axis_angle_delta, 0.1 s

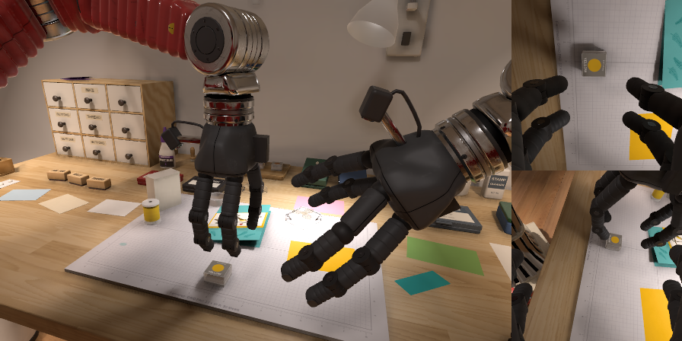R 507 115 137, -56 55 -62, 59 79 18, 126, tips 18 -74 147, 18 74 147, -18 74 147, -18 -74 147. L 462 222 87, 0 0 -100, 71 71 0, 52, tips 18 34 146, 18 -34 146, -18 -34 146, -18 34 146. Camera 318 -121 305, 44 83 -33, 89 -46 2

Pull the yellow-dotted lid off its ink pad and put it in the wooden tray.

right position: -0.3 1.3 -1.3; rotation: 0.36 0.90 -0.23 4.3; index: 0.0 0.0 0.0; middle: 0.0 0.0 0.0; ring: 0.0 0.0 0.0
left position: -0.6 0.5 -0.6; rotation: 0.54 0.84 0.00 0.5; gripper: 5.2; thumb: 0.0 0.0 0.0; index: 0.0 0.1 0.0; middle: 0.0 0.1 0.0; ring: 0.0 -0.1 0.0
